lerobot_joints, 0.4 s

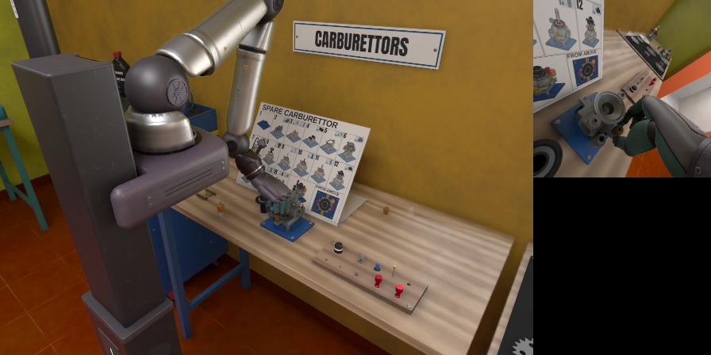R joints -4 68 7 126 69 -47 18, 341 -55 66, 0 0 -100, 26 -97 0, 6, tips 14 30 125, 16 59 126, 7 45 70, -10 42 62, -21 41 55. Torso joints 913. Base. Camera -316 -592 657, 66 58 -48, 65 -76 -2
{"j1.pos": -4.0, "j2.pos": 67.8, "j3.pos": 6.9, "j4.pos": 126.2, "j5.pos": 69.1, "j6.pos": -46.8, "j7.pos": 17.7, "grip.pos": 7, "thumb_x.pos": 14.3, "thumb_y.pos": 30.4, "thumb_z.pos": 124.5, "index_x.pos": 16.0, "index_y.pos": 58.7, "index_z.pos": 125.9, "middle_x.pos": 6.6, "middle_y.pos": 44.8, "middle_z.pos": 69.7, "ring_x.pos": -10.1, "ring_y.pos": 41.9, "ring_z.pos": 62.0, "little_x.pos": -21.3, "little_y.pos": 41.0, "little_z.pos": 55.4, "t1.pos": 913.0, "forward.pos": 0.0, "left.pos": 0.0, "turn_left.pos": 0.0}

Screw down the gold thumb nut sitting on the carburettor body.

{"j1.pos": -4.0, "j2.pos": 67.7, "j3.pos": 7.0, "j4.pos": 126.2, "j5.pos": 69.1, "j6.pos": -46.8, "j7.pos": 17.6, "grip.pos": 11, "thumb_x.pos": 7.1, "thumb_y.pos": 28.8, "thumb_z.pos": 124.5, "index_x.pos": 24.1, "index_y.pos": 60.4, "index_z.pos": 125.7, "middle_x.pos": 6.6, "middle_y.pos": 44.7, "middle_z.pos": 68.8, "ring_x.pos": -10.2, "ring_y.pos": 41.8, "ring_z.pos": 61.2, "little_x.pos": -21.3, "little_y.pos": 41.1, "little_z.pos": 55.1, "t1.pos": 913.0, "forward.pos": 0.0, "left.pos": 0.0, "turn_left.pos": 0.0}
